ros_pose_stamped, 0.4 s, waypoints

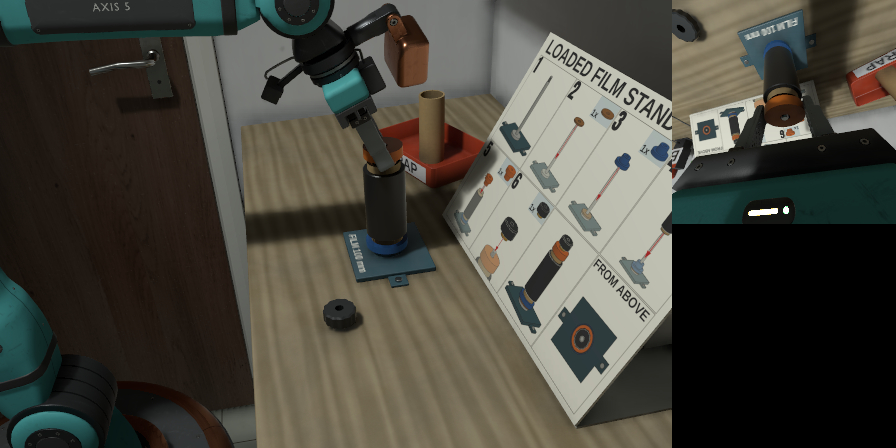R 575 -55 1023, 39 -4 -92, 11 99 0, 51. Camera 384 -800 1391, 14 84 -53, 97 -21 -8
pose: {position: {x: 0.5747, y: -0.0548, z: 1.0228}, orientation: {x: 0.054, y: 0.978, z: -0.011, w: 0.199}}
gripper: {position: 0.0508}

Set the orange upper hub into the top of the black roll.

pose: {position: {x: 0.5748, y: -0.0546, z: 1.0149}, orientation: {x: 0.056, y: 0.978, z: -0.010, w: 0.200}}
gripper: {position: 0.0364}
